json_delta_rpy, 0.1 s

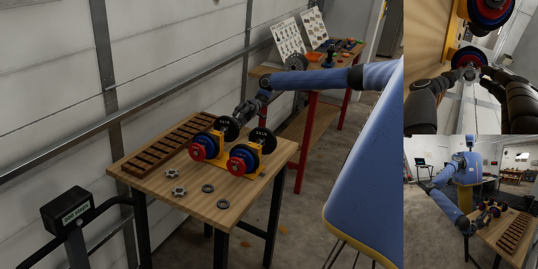R 774 -278 108, -19 98 0, -25 -5 97, 41, tips 0 -33 176, 15 30 178, -15 30 177. Base. Camera -73 807 831, 60 -62 -50, -71 -70 1

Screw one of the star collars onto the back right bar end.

{"arm": {"grip": 0.17, "thumb": {"thumb_x": 0.0, "thumb_y": -2.7, "thumb_z": 1.8}, "index": {"index_x": 0.0, "index_y": 3.0, "index_z": 1.0}, "middle": {"middle_x": 0.0, "middle_y": 3.4, "middle_z": 1.7}}}
